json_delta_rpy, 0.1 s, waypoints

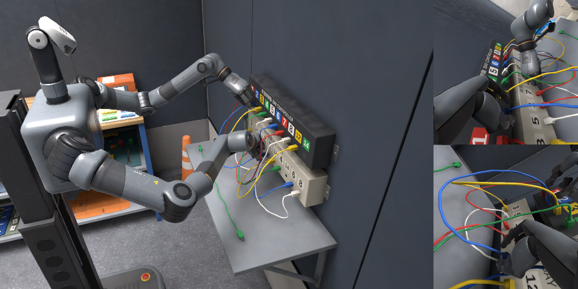R 711 15 119, 51 0 -86, 32 93 19, 13, tips 17 26 123, 25 67 125, 6 44 75, -13 40 66. L 709 165 280, 50 0 -87, -33 93 -19, 13, tips 16 -26 123, 25 -67 125, 6 -44 74, -13 -40 66. Base. Camera 276 -961 870, 21 81 -55, 96 -28 -4

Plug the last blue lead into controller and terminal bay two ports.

{"right": {"position": {"x": -0.1, "y": -0.2, "z": 0.0}, "grip": 0.09, "thumb": {"thumb_x": -1.0, "thumb_y": 4.0, "thumb_z": 0.0}, "index": {"index_x": -1.0, "index_y": -5.0, "index_z": 0.0}, "middle": {"middle_x": 0.0, "middle_y": 0.0, "middle_z": 0.1}, "ring": {"ring_x": -0.3, "ring_y": 0.1, "ring_z": -0.4}}, "left": {"position": {"x": -0.2, "y": -0.1, "z": -0.1}, "grip": 0.09, "thumb": {"thumb_x": 0.0, "thumb_y": -5.0, "thumb_z": 0.0}, "index": {"index_x": -1.0, "index_y": 4.0, "index_z": 0.0}, "middle": {"middle_x": 0.0, "middle_y": -0.1, "middle_z": 0.0}, "ring": {"ring_x": -0.3, "ring_y": -0.1, "ring_z": -1.0}}, "base": {"forward": 0.8, "left": 0.0, "turn_left": 0.0}}
